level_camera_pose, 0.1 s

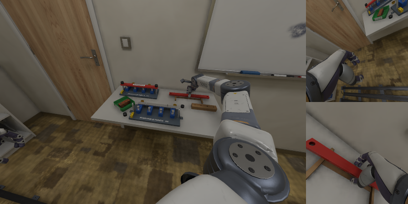R 317 516 780, 0 100 0, 17 -1 99, 45, tips 15 17 124, 23 77 125, 6 77 125, -10 41 66, -21 39 60. L -507 371 189, 0 100 0, 14 0 -99, 41, tips 15 -19 124, 24 -75 125, 7 -75 126, -10 -40 66, -21 -39 60. Base. Head -41 37. Camera 527, 0 61 79, 100 0 0
R579629445500600500517499599045t500500500i500500500m500500500r500500500l500500500 L373593297500600500514500401041t500500500i500500500m500500500r500500500l500500500 B500500500 E500500

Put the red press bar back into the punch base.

R579630445500600500517499599045 Li500501500 E501500
